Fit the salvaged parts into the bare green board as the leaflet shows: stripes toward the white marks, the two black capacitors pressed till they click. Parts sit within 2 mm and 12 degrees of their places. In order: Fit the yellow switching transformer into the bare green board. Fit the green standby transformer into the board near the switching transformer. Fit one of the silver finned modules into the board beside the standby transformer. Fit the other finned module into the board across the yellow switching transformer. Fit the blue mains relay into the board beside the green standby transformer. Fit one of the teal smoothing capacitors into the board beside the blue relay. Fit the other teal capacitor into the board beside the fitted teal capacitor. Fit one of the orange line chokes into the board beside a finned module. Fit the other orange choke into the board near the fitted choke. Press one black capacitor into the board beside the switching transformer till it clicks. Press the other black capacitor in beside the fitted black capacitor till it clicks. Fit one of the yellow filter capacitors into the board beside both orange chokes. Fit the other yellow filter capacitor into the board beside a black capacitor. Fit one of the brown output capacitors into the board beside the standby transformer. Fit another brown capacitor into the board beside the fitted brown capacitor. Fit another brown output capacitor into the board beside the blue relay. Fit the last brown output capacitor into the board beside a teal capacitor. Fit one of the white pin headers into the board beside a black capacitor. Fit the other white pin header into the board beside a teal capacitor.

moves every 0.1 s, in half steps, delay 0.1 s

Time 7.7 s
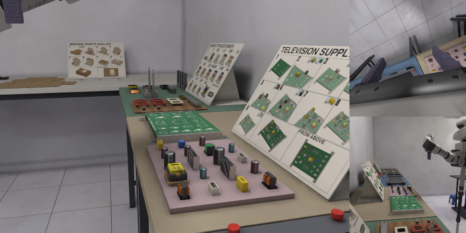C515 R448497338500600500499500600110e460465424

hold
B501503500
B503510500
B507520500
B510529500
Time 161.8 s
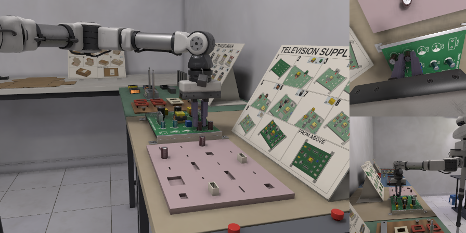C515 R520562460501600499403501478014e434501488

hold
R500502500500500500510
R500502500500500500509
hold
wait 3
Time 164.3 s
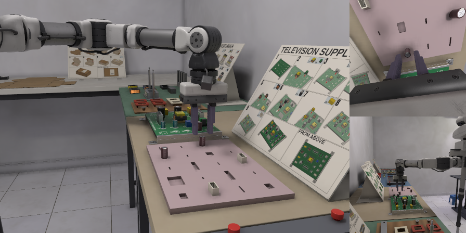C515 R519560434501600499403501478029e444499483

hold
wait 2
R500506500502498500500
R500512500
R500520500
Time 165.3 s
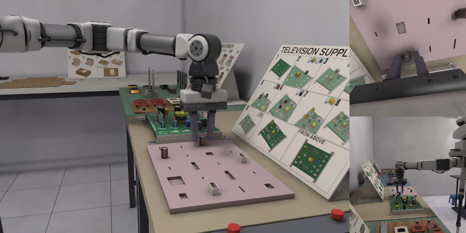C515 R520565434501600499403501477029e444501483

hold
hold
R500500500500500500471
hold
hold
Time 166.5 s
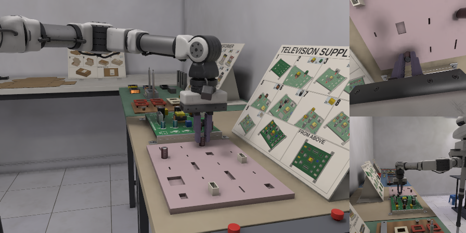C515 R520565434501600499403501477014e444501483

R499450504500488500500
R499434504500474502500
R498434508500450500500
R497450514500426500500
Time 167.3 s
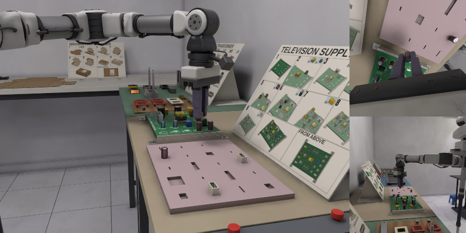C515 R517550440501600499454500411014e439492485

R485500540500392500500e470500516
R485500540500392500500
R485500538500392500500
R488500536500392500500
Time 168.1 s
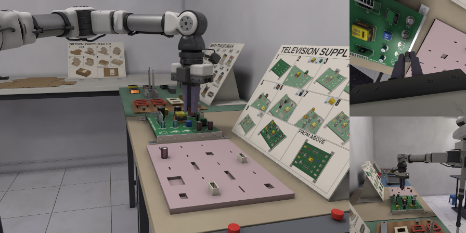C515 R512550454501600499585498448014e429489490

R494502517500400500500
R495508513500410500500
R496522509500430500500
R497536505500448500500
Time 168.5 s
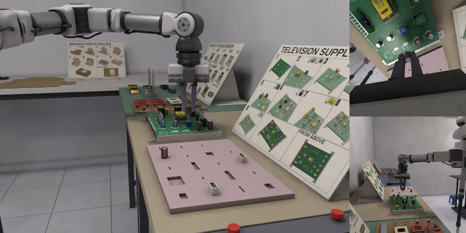C515 R511551457502600499600498507014e427487490

R500544502500468500500
R500542500500484500500
R500528500
R498516500
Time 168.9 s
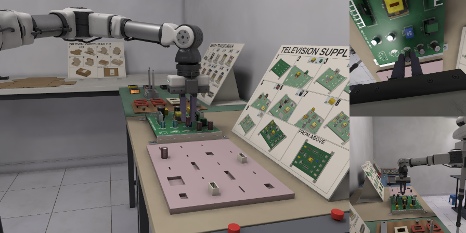C515 R511559457501600499597499523014e427490491

R500506500500500500500
hold
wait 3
R500502500
R500504500
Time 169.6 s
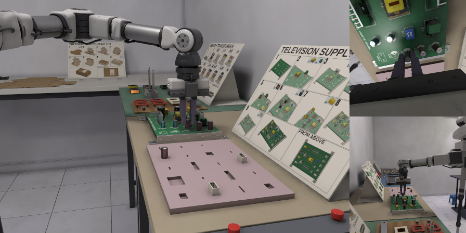C515 R511560457501600499597499523014e428491491

R500508500
R500510500
R500510500
R500510500
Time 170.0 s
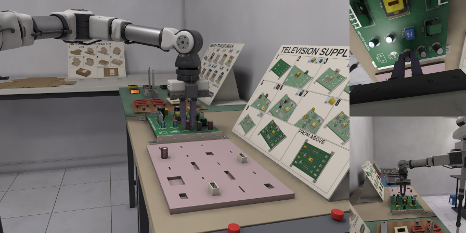C515 R511562457501600499597499523014e428492491

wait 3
R500502500500500500510
R500502500500500500509
hold
hold
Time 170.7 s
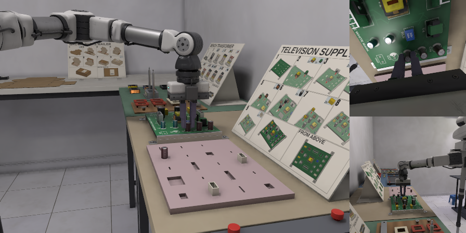C515 R511562457501600499597499523014e428492491

hold
hold
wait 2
R500488500
R498476500
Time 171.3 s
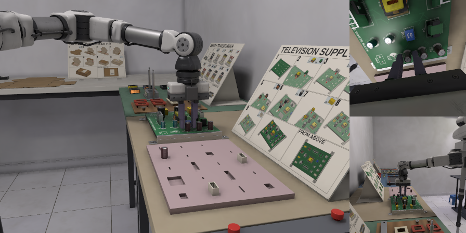C515 R511563457501600499597499523023e428492491

R497460493
R494454480500500500506
R487464456
R476482433e507488495
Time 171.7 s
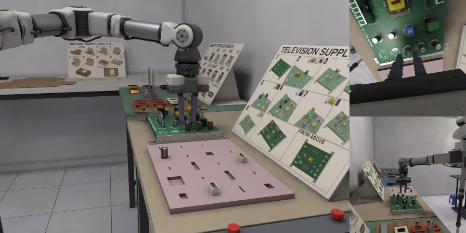C515 R510555455502600499597499522025e427487490

R468492408e514492493
R462496395e523494489
R462498389e532494485
R463500393
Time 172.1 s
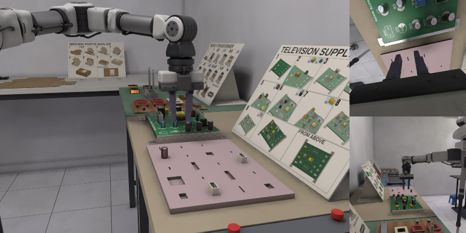C515 R503554436501600499597499522029e431486488

R468500407
R473502420
R479506438
R484516455
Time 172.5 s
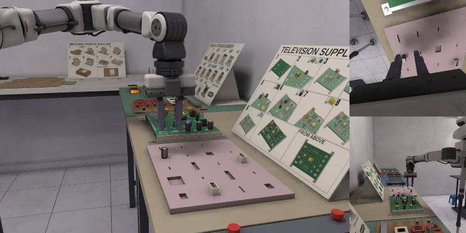C515 R497554418501600499597499523029e438485485

R489526475
R495532487
R499526494
R500516498
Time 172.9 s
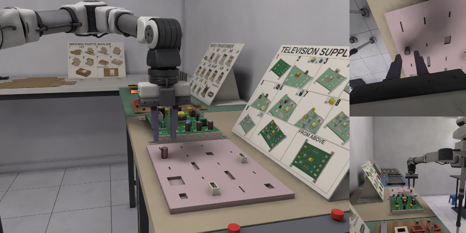C515 R495559413501600499597500523029e441487484

R500506500
hold
R500500500
hold
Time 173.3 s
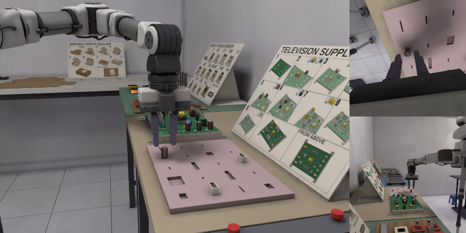C515 R495560413501600499597500523029e441487484

hold
R500506500502500500500
R500512502
R500520502
R498524500
R498520500
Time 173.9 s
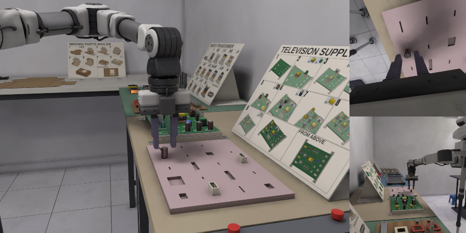C515 R495563414500600500597500523029e442489483

R500514500
hold
hold
hold
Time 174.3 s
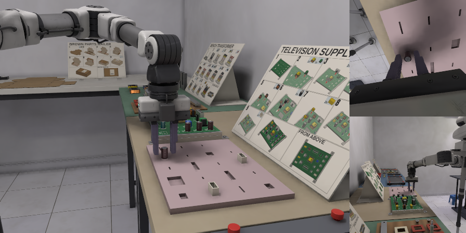C515 R495566414500600500597500523029e442490483

R500500500500500500471
hold
hold
hold
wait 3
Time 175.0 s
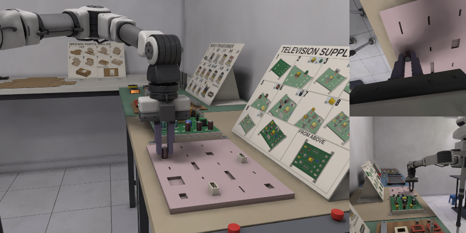C515 R495566414500600500597500523014e442490483

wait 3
R500488500
R500474500
R500448502500504500500
R501428504500514500500
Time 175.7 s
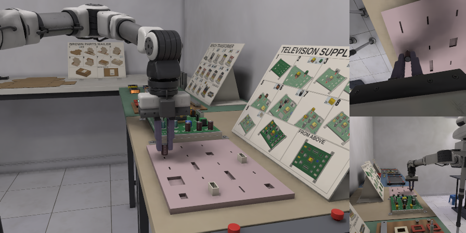C515 R495561414500600500598500522014e441487484

R504430511500538502500e487476503
R504448519500562502500e481492510
R507474532500586502500e478506514
R508490545500600500500e474516517
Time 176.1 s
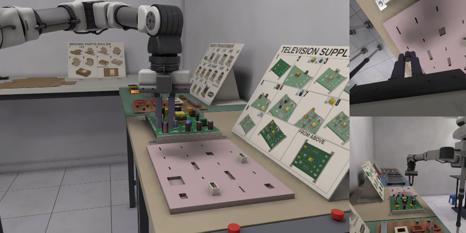C515 R496550417500600499599500483014e438484485

R509500558500608500500e466522521
R510502564500612500500e462526524
R513500571500612500500
R512500573500612500500
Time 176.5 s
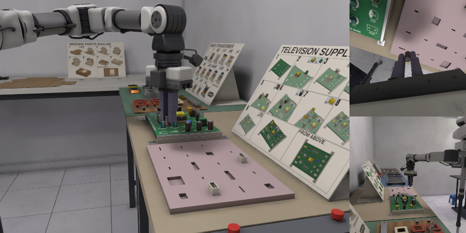C515 R498549430500600499560499420014e431489489

R512502573500612500500
R511502570500612498500
R510500564500612498500e471516512
R509500558500612500500e477518509
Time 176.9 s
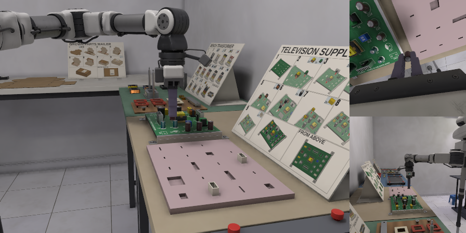C515 R500549444501600499487499401014e424492492

R509500549500612500500e484518507
R509500543500612500500e487510505
R505502534500606500500e493510503
R502508525500596500500e493510503
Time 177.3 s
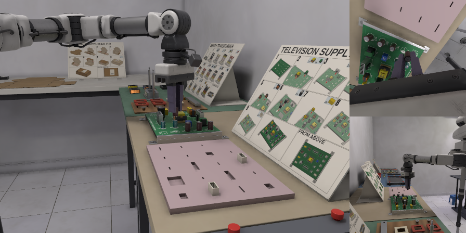C515 R502550452501600499422500437014e421494493

R504520517500576498500e493516503
R504536511502556498500e498522502
R501544504502534500500
R500542502500518500500
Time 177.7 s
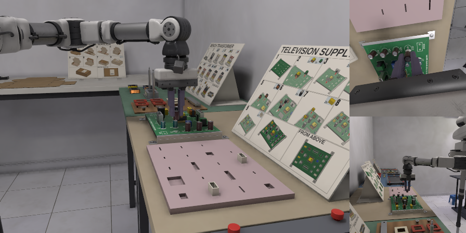C515 R502555455501600500403501474014e421498493

R498532502500508500500
R500518500
hold
hold
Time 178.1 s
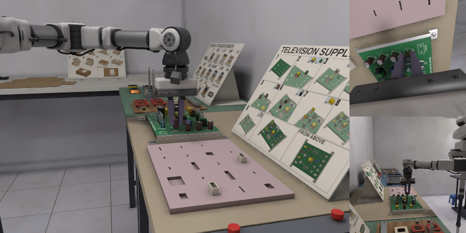C515 R502560455501600500403501477014e421500493

hold
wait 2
R500504502498500500500
R498508502
R498510502
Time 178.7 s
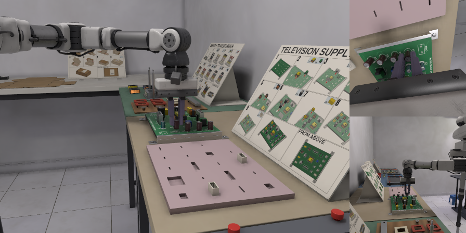C515 R502561455501600499403501477014e420501494

R500508500
R500510500
R500510500
hold
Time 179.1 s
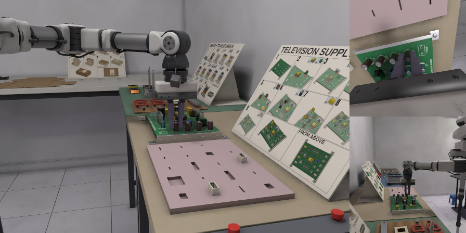C515 R502563455501600499403501477014e420502494

R500502500
hold
hold
R500502500500500502510
R500502500500500502509
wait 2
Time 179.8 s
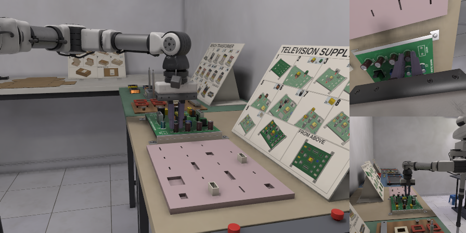C515 R502563455501600499403500477014e421502493

hold
hold
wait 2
R500488500
R500476498
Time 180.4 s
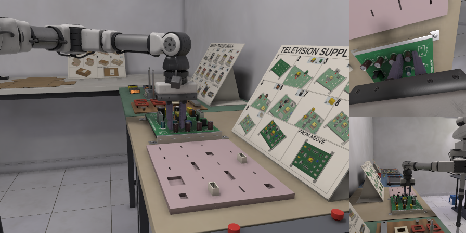C515 R502562455501600498403500477023e421502493

R502460490
R505454477
R512462449
R516482422
